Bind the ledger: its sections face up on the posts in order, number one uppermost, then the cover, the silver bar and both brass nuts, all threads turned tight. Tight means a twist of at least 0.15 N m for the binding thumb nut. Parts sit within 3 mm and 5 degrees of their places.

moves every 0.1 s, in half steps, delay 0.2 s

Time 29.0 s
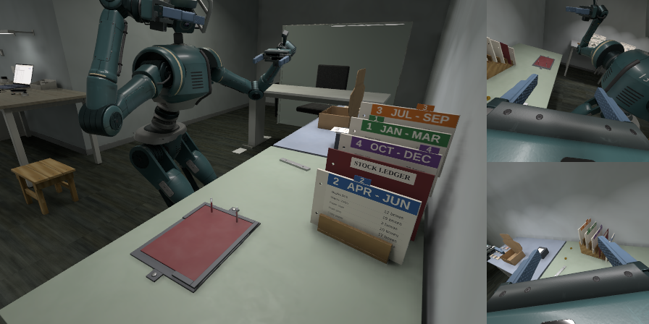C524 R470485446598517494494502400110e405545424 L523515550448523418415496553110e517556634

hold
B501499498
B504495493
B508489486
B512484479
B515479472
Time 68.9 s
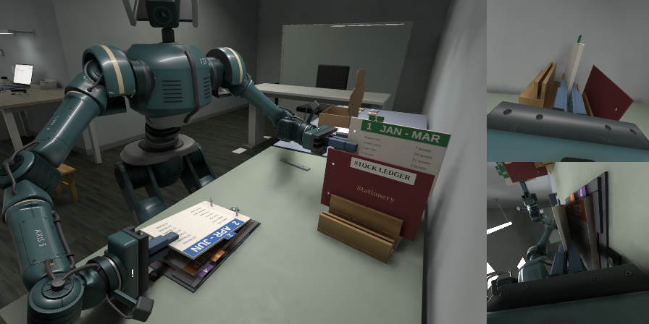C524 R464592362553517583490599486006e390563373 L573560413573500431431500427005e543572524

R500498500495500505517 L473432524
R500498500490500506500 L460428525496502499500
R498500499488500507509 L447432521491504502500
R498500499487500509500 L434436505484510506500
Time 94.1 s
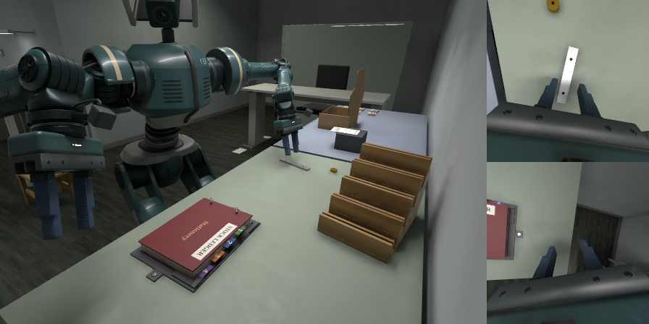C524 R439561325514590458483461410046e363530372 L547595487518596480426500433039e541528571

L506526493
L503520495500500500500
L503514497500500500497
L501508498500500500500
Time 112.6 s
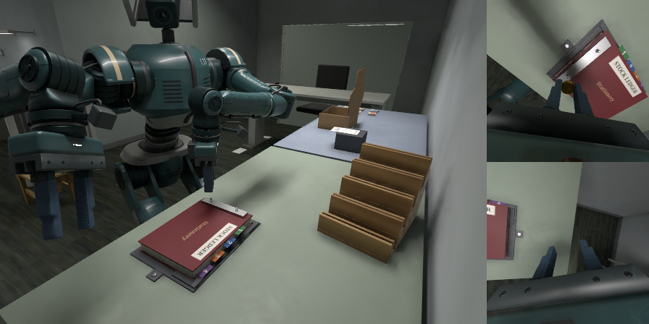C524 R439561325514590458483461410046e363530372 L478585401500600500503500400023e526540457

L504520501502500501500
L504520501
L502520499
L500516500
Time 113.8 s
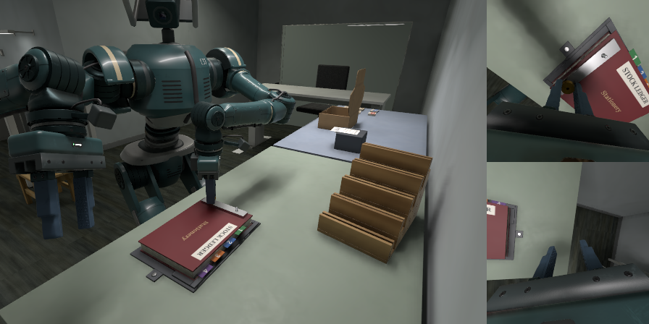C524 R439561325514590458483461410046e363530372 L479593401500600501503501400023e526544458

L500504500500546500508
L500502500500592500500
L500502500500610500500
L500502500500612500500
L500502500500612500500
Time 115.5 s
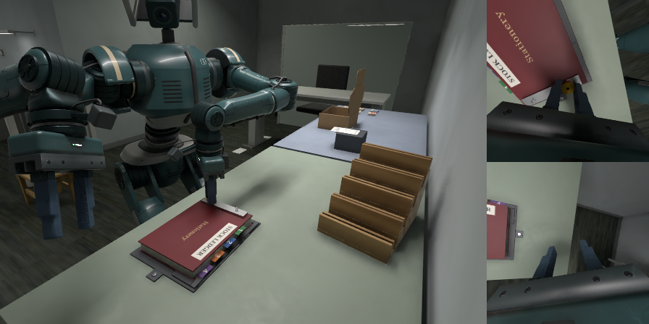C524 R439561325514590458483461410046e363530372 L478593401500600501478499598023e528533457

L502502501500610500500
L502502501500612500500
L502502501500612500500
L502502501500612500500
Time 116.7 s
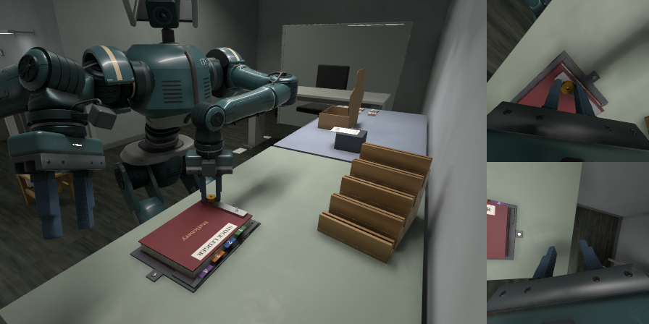C524 R439561325514590458483461410046e363530372 L479593401500600501597500526032e528530456

L500500500500388500500
L499500498498390499500
L500500500500390500500
L500500500500388500500
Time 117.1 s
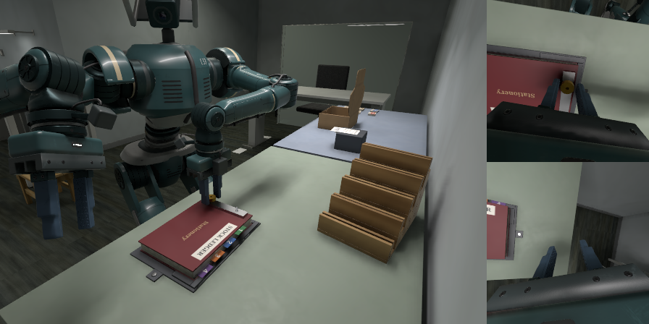C524 R439561325514590458483461410046e363530372 L479593401500600501554499584032e528532457

L500500500500388500500e499514502
L500500500500390500500
L500500500500388500500
L500500500500388500500
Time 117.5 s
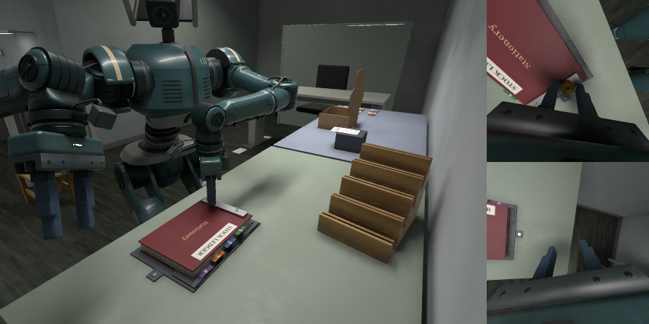C524 R439561325514590458483461410046e363530372 L479593401499600501464499593032e528534457

L500500500500388500500
L500500500500388500500
L500500500500390500500
L500500500500390500500
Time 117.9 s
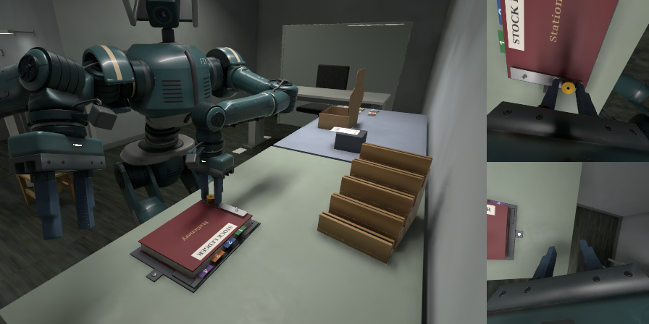C524 R439561325514590458483461410046e363530372 L479593401499600501410499545032e528535457

L500500500501388498500
L500500500501388498500
L498500499500390500500e496518501
L500500500500390500500
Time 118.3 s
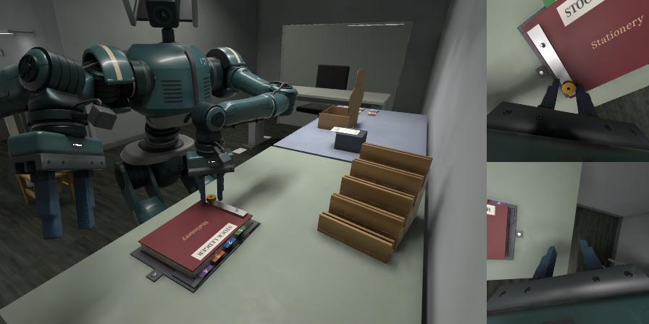C524 R439561325514590458483461410046e363530372 L479593401500600501411500454032e528538458

L500500500500388500496
L500500500500388500500
L500500500500396500500
L500500500500434500500
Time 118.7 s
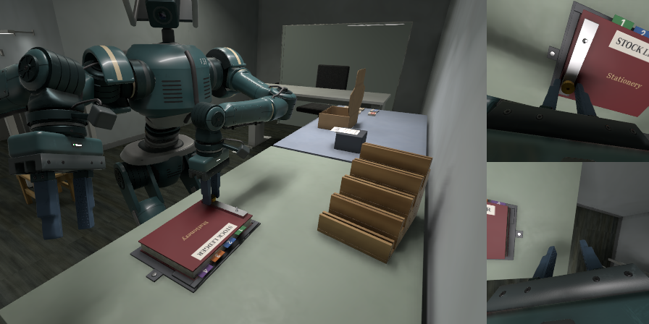C524 R439561325514590458483461410046e363530372 L479593401500600501465500407028e527541458

hold
hold
hold
hold
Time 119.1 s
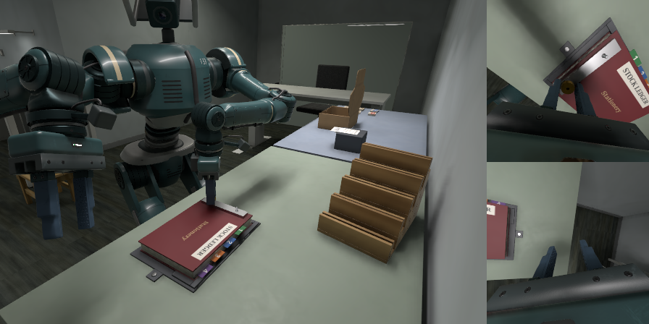C524 R439561325514590458483461410046e363530372 L479593401500600501503501400028e527543458

hold
L500500500500546500492
L500500500500592500500
L500500500500610500500
L500500500500612500500
L500500500500612500500
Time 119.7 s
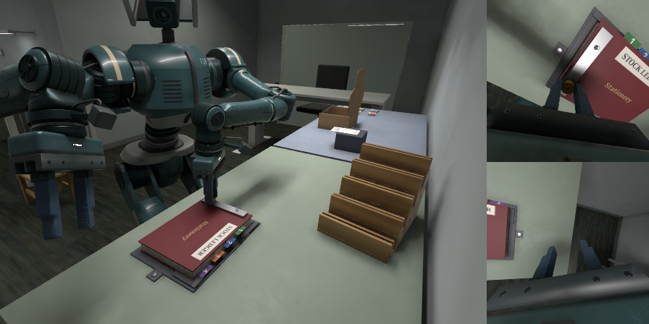C524 R439561325514590458483461410046e363530372 L479593401500600501470500405022e527541458

L500500500500610500500
L500500500500612500500
L500500500500612500500
L502500501500612500500
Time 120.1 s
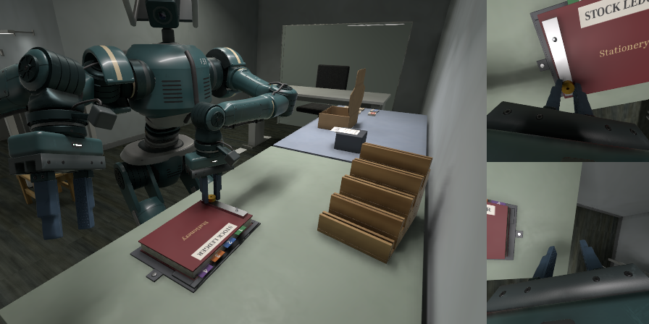C524 R439561325514590458483461410046e363530372 L479593401500600501405500468022e528537457

L502500501500612500500
L502500501500610500500
L502500501500610500500
L502500501500612500500
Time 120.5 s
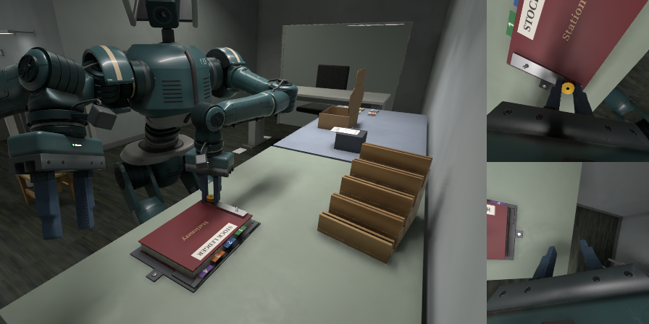C524 R439561325514590458483461410046e363530372 L479593401500600501408499540022e528535457

L502500501500612500500
L502500501500612500500
L500500500500612500500
L500500500500612500500
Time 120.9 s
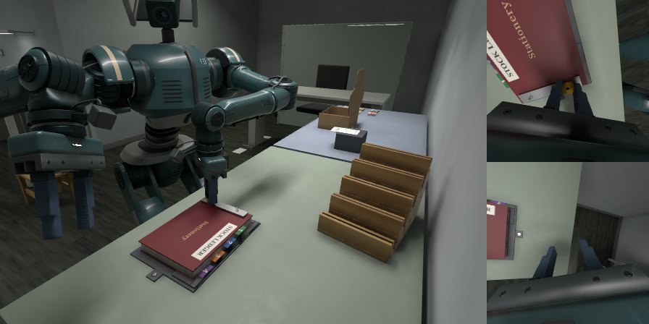C524 R439561325514590458483461410046e363530372 L479593401500600501468499595022e528533457

L500500500500612500500
L500500500500610500500
L500500500500610500500
L500500500500612500500
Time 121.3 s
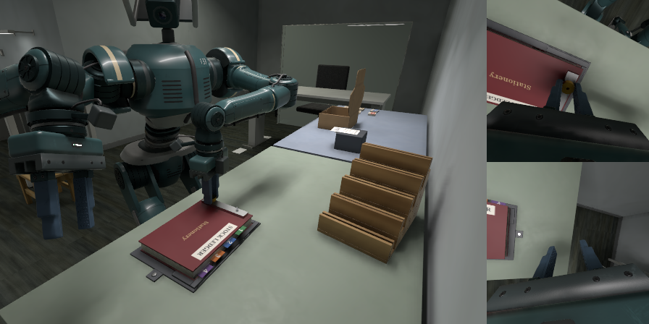C524 R439561325514590458483461410046e363530372 L479593401500600501558500582022e528531457

L500500500500612500500
L500500500500612500500
L500500500500596500500
L500500500500518500500
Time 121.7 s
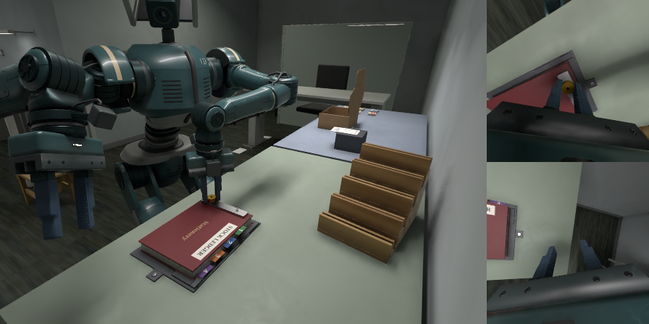C524 R439561325514590458483461410046e363530372 L479593401500600501597500522022e528530457

L500500500500436500510e501510502
L500500500500396500500
L500500500500390500500
L500500500500388500500
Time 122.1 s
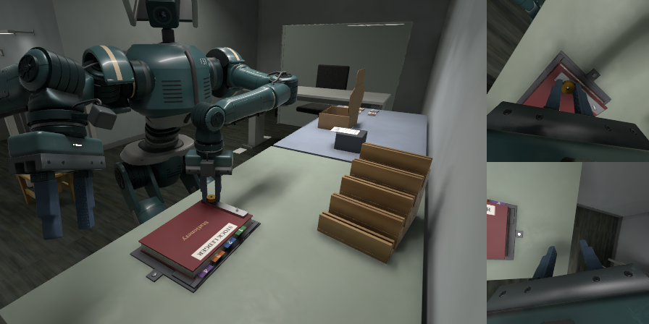C524 R439561325514590458483461410046e363530372 L479593401500600501599500516027e528531457

L500500500500388500500
L500500500500388500500
L500500500500388500500
L500500500500388500500
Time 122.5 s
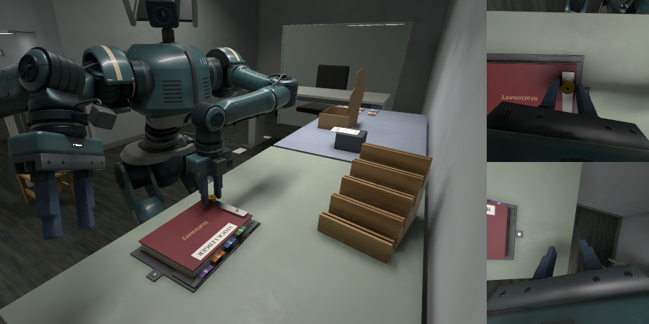C524 R439561325514590458483461410046e363530372 L479593401500600501562499578032e528532457

L500500500500390500500
L500502500500390500500
L500502500500388500500e499514502
L500500500500388500500
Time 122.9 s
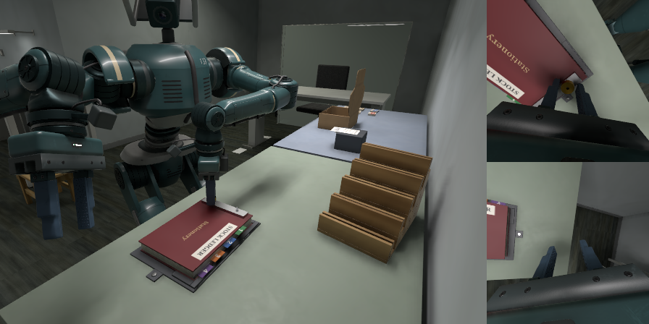C524 R439561325514590458483461410046e363530372 L479593401499600501484499599032e528533457

L500498500500388500500
L500500500501388498500
L500500500501390498500
L498500499500390500500
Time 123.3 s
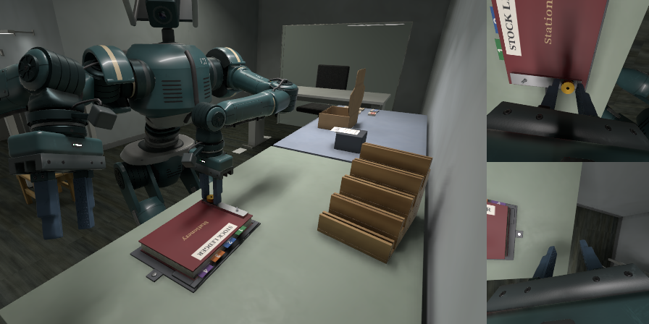C524 R439561325514590458483461410046e363530372 L479593401499600501416499554032e528535457

L500500500500388500500
L500500500500388500500
L500500500500388500500e499518504
L500500500500390500500
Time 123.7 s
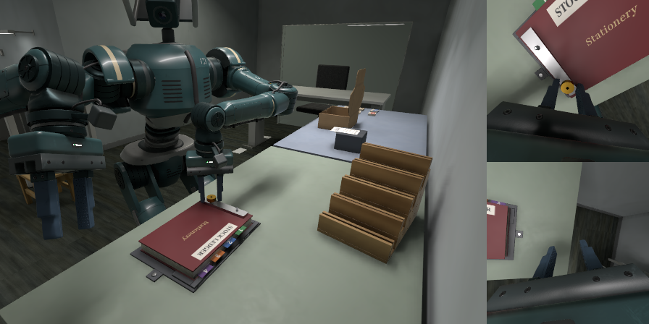C524 R439561325514590458483461410046e363530372 L479593401500600501404500474032e528537457

L500500500500390500497
L500500500500388500500
L500500500500396500500
L500500500500436500500
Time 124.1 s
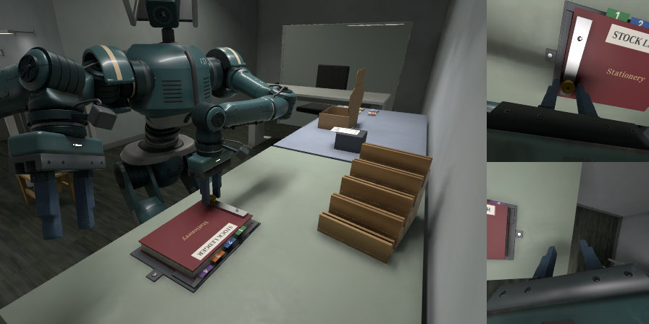C524 R439561325514590458483461410046e363530372 L479593401499600501455500411029e527541458

L500500500500476500500
hold
hold
hold
